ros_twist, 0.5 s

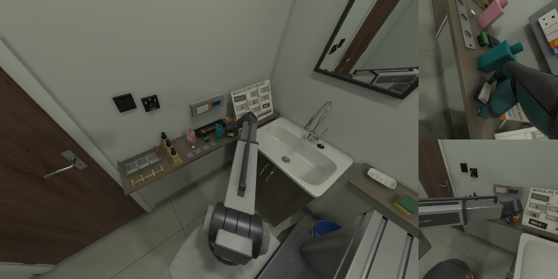R 523 -480 32, 14 -20 -97, 82 58 0, 31, tips 15 12 122, 16 79 123, 6 36 87, -9 32 78, -18 32 70. Base. Camera 17 120 770, 55 -43 -72, -62 -79 0

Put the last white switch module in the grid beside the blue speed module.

twist: {linear: {x: 0.002, y: 0.000, z: 0.002}, angular: {x: 0.00, y: 0.00, z: 0.00}}
gripper: {position: 0.021}
thumb: {thumb_x: 0.000, thumb_y: 0.007, thumb_z: 0.000}
index: {index_x: 0.000, index_y: -0.008, index_z: 0.000}
middle: {middle_x: 0.000, middle_y: 0.000, middle_z: 0.000}
ring: {ring_x: 0.000, ring_y: 0.000, ring_z: 0.000}
little: {little_x: 0.000, little_y: 0.000, little_z: 0.000}
cmd_vel: {linear: {x: 0.000, y: 0.000}, angular: {z: 0.000}}
